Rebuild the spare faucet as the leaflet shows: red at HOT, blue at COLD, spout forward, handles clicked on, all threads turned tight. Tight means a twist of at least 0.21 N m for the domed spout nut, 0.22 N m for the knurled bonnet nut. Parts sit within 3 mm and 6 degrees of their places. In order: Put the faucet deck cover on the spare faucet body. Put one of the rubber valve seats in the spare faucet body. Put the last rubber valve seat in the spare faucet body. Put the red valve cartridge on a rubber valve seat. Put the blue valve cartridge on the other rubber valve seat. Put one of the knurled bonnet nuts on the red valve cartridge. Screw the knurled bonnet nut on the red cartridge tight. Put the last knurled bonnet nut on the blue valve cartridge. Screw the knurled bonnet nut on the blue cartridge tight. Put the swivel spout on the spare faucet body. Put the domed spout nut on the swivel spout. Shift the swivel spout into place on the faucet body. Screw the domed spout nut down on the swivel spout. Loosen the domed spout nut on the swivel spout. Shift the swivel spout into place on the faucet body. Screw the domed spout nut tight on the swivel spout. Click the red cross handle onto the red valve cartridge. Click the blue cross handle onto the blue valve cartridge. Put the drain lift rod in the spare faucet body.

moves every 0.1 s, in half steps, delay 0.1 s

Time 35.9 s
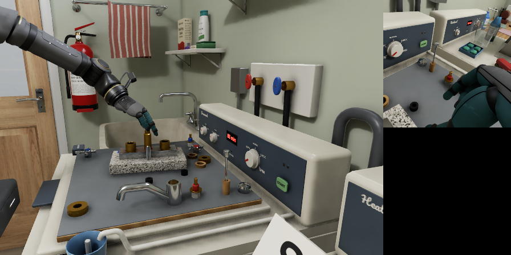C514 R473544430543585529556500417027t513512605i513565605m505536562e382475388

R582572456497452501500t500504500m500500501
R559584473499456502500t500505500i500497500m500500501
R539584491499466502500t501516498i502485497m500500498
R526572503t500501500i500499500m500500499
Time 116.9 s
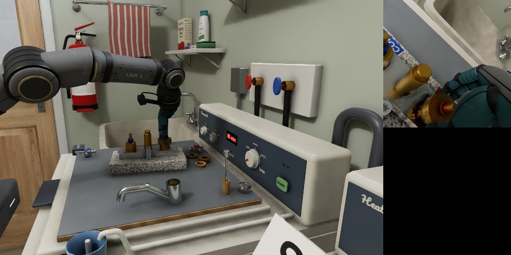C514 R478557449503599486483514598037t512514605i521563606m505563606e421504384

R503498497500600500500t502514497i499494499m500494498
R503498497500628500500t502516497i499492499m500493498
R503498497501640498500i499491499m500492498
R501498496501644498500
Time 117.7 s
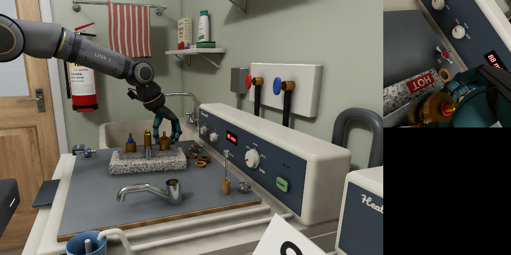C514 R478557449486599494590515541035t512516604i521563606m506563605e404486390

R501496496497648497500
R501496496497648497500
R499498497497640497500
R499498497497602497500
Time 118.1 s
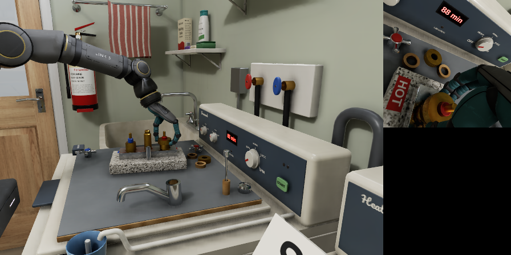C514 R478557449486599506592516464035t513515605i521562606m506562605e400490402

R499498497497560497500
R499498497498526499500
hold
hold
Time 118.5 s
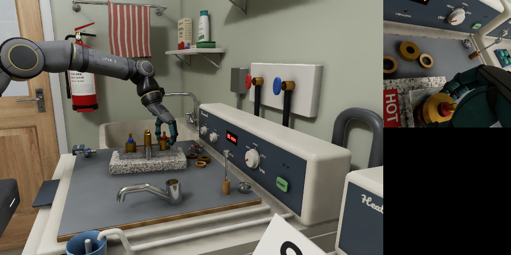C514 R478557449490599509574514434035t512515605i520562606m506562605e402497409

hold
R501498498500498500500t502512498i499494499m500495499
R501498498500494500500t501504500i500498500m500498500
R501496498500486500500t500499500i500501500m500501500
R503498499500474500500t500499500i500501500m500501500
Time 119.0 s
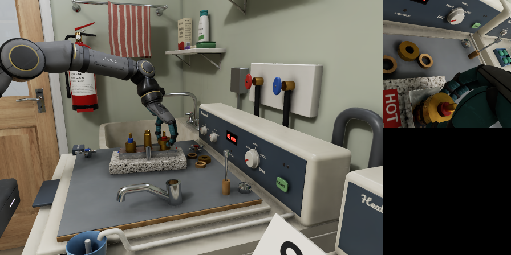C514 R478557449490599509575514435036t512514605i521563606m506562605e402497409

R502498501500438500500t500499500i500502500m500502500
R502500501499402502500t500498500i500503500m500502500
R500498500499372502500t500496500i500506500m500505500
R500498500500360500500i500504500
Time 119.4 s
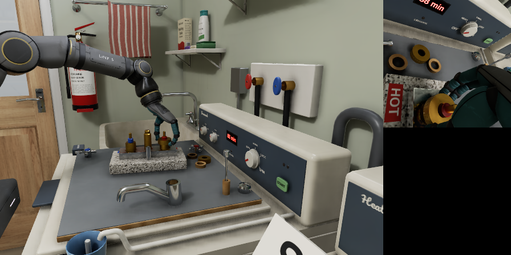C514 R478557449487599506589514457040t513512605i521565606m505565605e400493405

R500498500503354499500t500498500
R500498500503352499500i499500500m500501500
R500498500503352499500t500501500
R500496500503352499500
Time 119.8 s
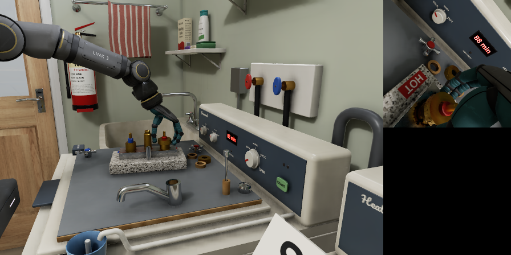C514 R478557449486599494593515532047t513510605i520569606m505569605e402486393

R501494503503352499500
R502494501504352499500
R500494500504352501500
R501496498506360502500
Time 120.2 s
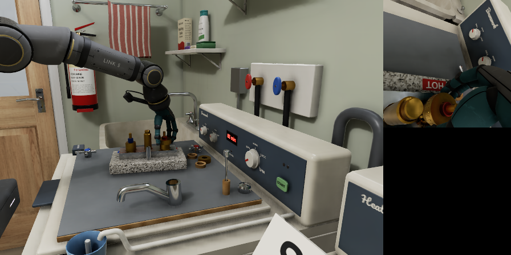C514 R478557449495599485542516589046t513510605i520569606m505569605e412491383

R499498496503396503500
R500500494503440503500
hold
R499500497
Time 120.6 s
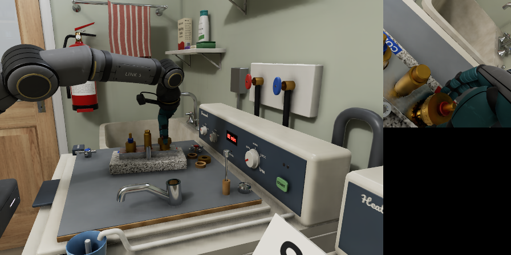C514 R478557449503599486482514597046t513510605i520569606m505569605e421504385

hold
hold
R501500498500502500500t500502500i500497500m500497500
R501498498500504500500t500505500i500495500m500495500
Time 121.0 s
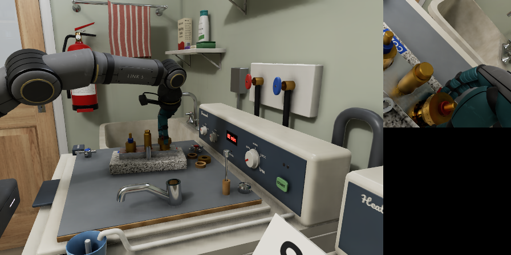C514 R478557449503599486478514597046t513510605i520569606m505569605e422505385

R501498498500506500500m500495500
R500498500500508500500t500505500i500494500m500495500
R501500498500514500500t500505500i500499500m500500499
R501498498500528500500t500504499i500498499m500498499
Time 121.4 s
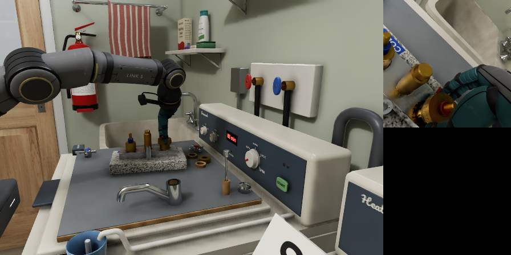C514 R478557449502599486481514597038t513514605i520564606m505564606e422505385

R503498499500562500500t501510498i500495499m500496499
R503500499500598500500t502514497i499492499m500492499
R503500497501626498500t502515497i499492499
R501500496501640498500t502516497i499491499m500493499
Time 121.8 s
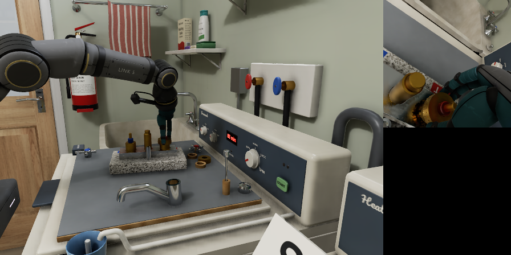C514 R478557449497599485516515598036t512515605i520563606m506563605e418498382

R502498494501644498500
R502498494501646498500
R502498494501646498500t503516497e437476568
R502498494501648498500
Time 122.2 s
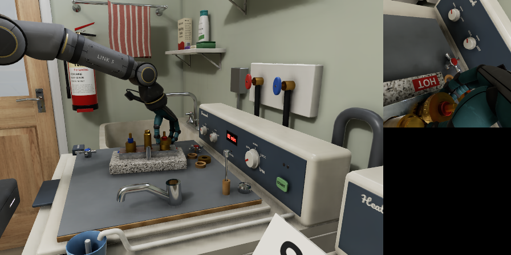C514 R478557449488599491580515558035t512516604i521563606m506563605e406487387

R502498494501648498500
R501498496499648497500
R501498496497648497500
R499498496497640497500
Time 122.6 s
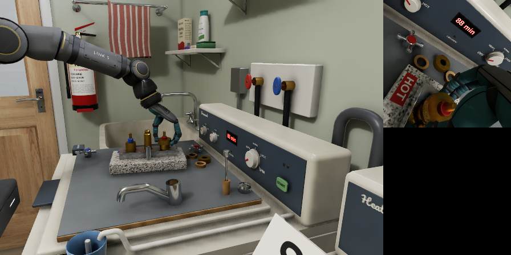C514 R478557449485599503597516483035t513515605i521563606m506563605e400488399

R499498497497602497500
R499498497496560499500
R499498497498526499500t504517496
hold
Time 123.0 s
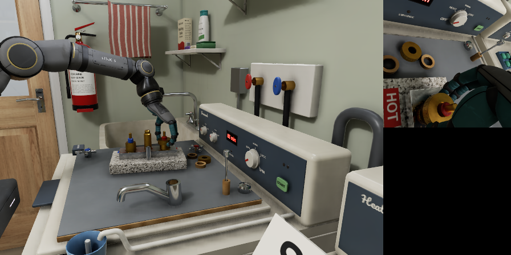C514 R478557449490599509575514436035t512515605i521562606m506562605e401497408

R501498498
hold
Rt502512498i499494499m500495499
R501498498500498500500t501504500i499498500m500498500
R503498499500494500500t500499500i500501500m500501500
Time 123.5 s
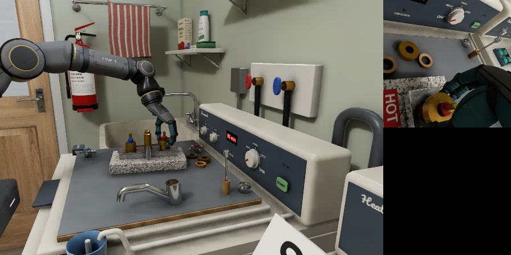C514 R478557449490599509574514434035t513515605i521563606m506563606e402498409

R503498499500486500500t500499500i500501500m500501500
R503498499499474502500t500499500i500502500m500502500
R503500499499438502500t500498500i500503500m500503500
R502500501501402503500t500496500i500506500m500505500
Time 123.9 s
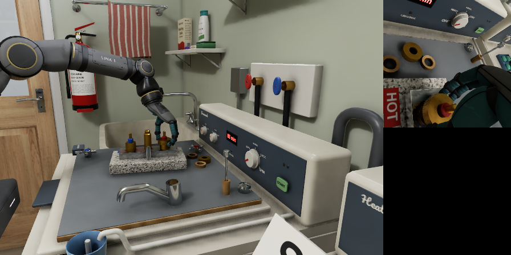C514 R478557449489599508580514441040t513512605i521564606m506564606e401497408

R500500500502372501500t500496500
R500498500502360501500t500498500i500502500
R498498499501354498500t500500499
R499498502501354498500t500501500
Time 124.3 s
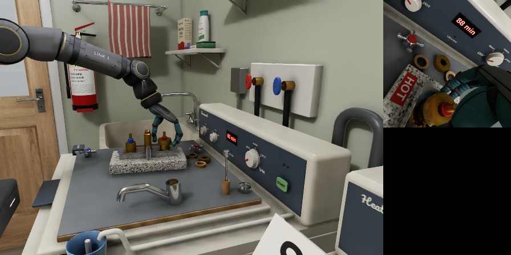C514 R478557449485599499599515503048t513509605i521569606m506569606e400488400

R499496502503352499500
R499496502503352499500i499500499
R502494501504352499500
R500494500504352499500
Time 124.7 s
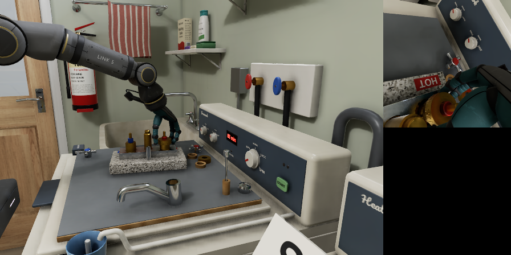C514 R477558449490599487566516573047t513510605i520569606m506569606e406487388

R501494498506352502500
R501496498506360502500
R501498496504396501500
R500500494504440501500
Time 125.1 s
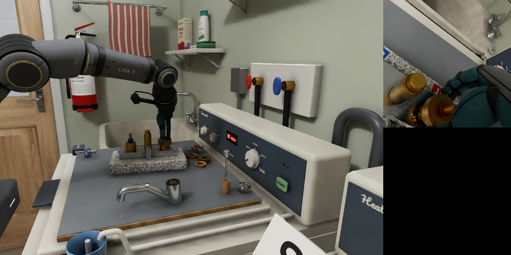C514 R478557450501599485496515599047t513510605i520569605m506569606e418499383

R499500496
hold
hold
hold
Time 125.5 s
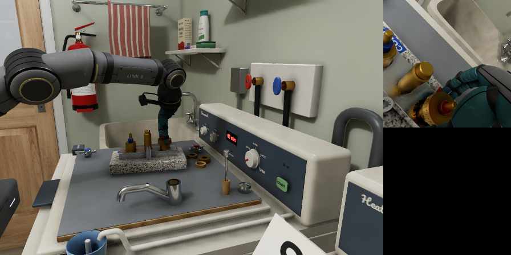C514 R478557449504599487478514597047t513510605i520569605m506569606e422505385

R500500500500502500500t500503500i500497501m500497500
R501500498500504500500t500505500i500495501m500494500
R501500498500506500500i500495500
R501498498500508500500t500505500i500495500m500494500
R501498498500514500500t500504500i500499500m500499500
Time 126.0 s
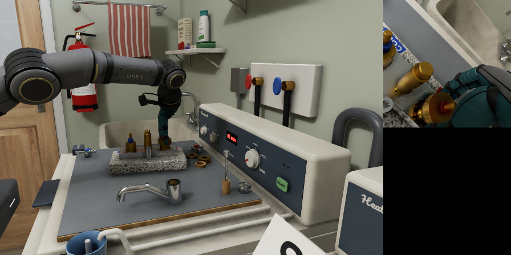C514 R478557449503599487480514597039t513513605i520565606m506565606e422505385

R501498498500526500500t500506499i500496499m500496499
R501498498500558500500t501518496i499490498m499491497
R503498499500592500500t503528491i499485496m499485494
R503498497500616500500t503530490i499485496m499484494
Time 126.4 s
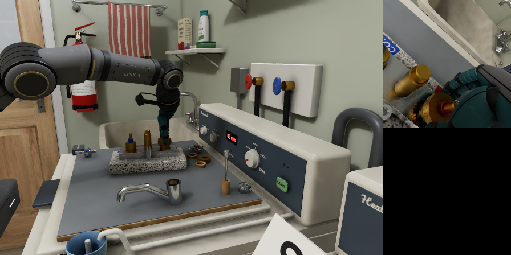C514 R478557449501599486493514599036t512515605i520563605m506563606e420501383

R501498496500628500500t504531490i498483496m500484495
R501498496500632500500
R501498496501632498500
R501496496501634498500t505531489e438468558
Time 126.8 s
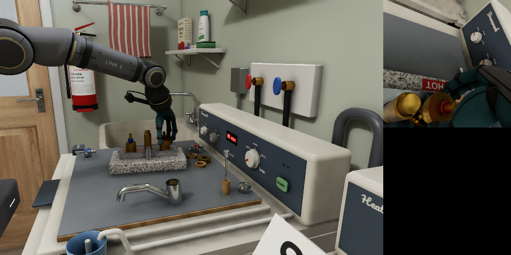C514 R478557449492599487554515583034t511516604i520562605m505562605e410490384

R501496496501632498500
R501496496501626498500
R501496496499620497500
R501496496499610497500t509531490
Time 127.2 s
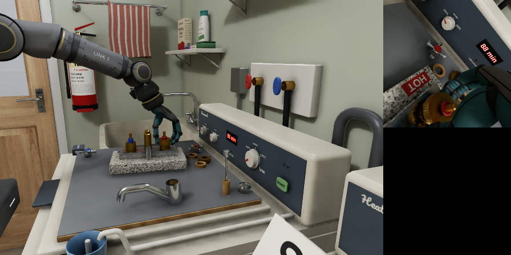C514 R478557449485599496595515527034t509516604i521562605m506562605e402486393

R500496494499600497500
R500496494499592497500t513531489m498483494
R499496496498584499500
R499498502500578500500t515531489i497484496m499487495
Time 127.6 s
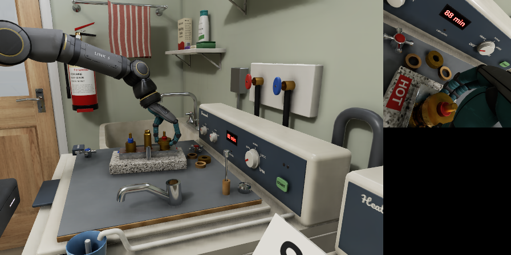C514 R478557448486599504595514472032t506517604i521561605m506560605e399490402

R500498506500572500500
R502498507500552500500t518530489m500492497
hold
R503498510t512527491i498486496m500490496
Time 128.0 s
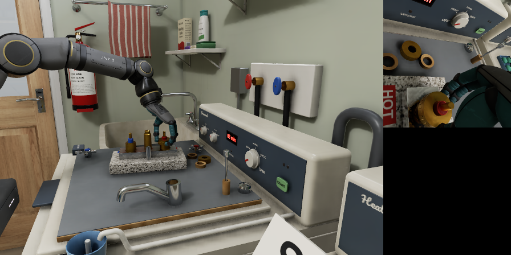C514 R477557447489599508577513438026t503520603i520560605m505556603e401496408

hold
hold
R505498510
Rt511518496i499489498m500493498
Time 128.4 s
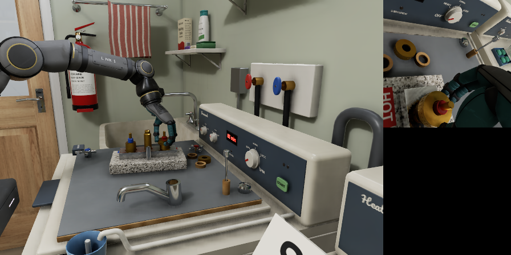C514 R477557447490599508574513434024t500522602i520560605m505556603e402497409

Rt504506499i500496499m500497499
Rt500499500i500501500m500501500
Rt501499500i499501500m500501500
Rt502499500i499502500m500501500
Rt502499500i500502500m500501500
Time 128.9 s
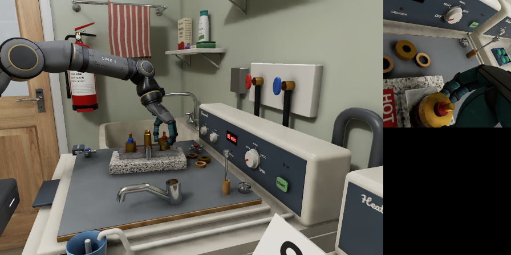C514 R478557448490599508574513433028t498520602i520562605m505559604e402497409

Rt505494501i500506500m500505500
Rt511489502i500508500m501510500
Rt513490502m501511500
Rt510495502i500502500m501507501
